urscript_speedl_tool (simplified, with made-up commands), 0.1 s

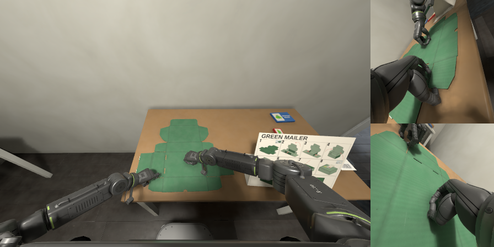R 21 712 335, -12 99 6, -90 -13 41, 0, tips 12 31 87, 17 37 88, 5 38 53, -8 35 47, -18 34 43. L -176 707 231, 14 99 9, -80 16 -57, 24, tips 11 -13 91, 14 -63 91, 5 -37 63, -9 -34 56, -18 -33 50. Base. Head 0 47. Camera 710, 0 73 68, 100 0 0

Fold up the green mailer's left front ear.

right: speedl(in_tool([0.000, 0.000, 0.000, 0.00, 0.00, 0.00]), a=5)
right: rq_move(255)
right: set_thumb([-0.003, -0.020, 0.007])
right: set_index([0.000, 0.016, 0.009])
right: set_middle([0.000, 0.005, -0.009])
right: set_ring([-0.010, 0.007, -0.005])
right: set_little([0.000, 0.000, 0.000])
left: speedl(in_tool([0.006, -0.024, -0.048, 0.50, -0.01, 0.03]), a=5)
left: rq_move(186)
left: set_thumb([0.000, 0.000, 0.000])
left: set_index([0.000, 0.000, 0.000])
left: set_middle([0.000, 0.000, 0.000])
left: set_ring([0.000, 0.000, 0.000])
left: set_little([0.000, 0.000, 0.000])
set_base([0.000, 0.000, 0.00])
set_head([0.00, 0.00])
